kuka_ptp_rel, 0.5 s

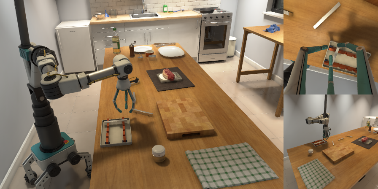R joints 103 114 -89 95 -91 96 -61, 275 -654 82, 1 1 -100, -75 -66 -2, 41, tips 0 -17 200, 28 16 200, -27 16 200. Torso joints 260. Base. Camera -413 -1569 783, 59 66 -47, 73 -68 -4

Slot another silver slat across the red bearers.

PTP_REL {A1 -0.99, A2 -12.24, A3 -4.19, A4 -12.18, A5 1.38, A6 -5.84, A7 16.61}
GRIP(40.8)
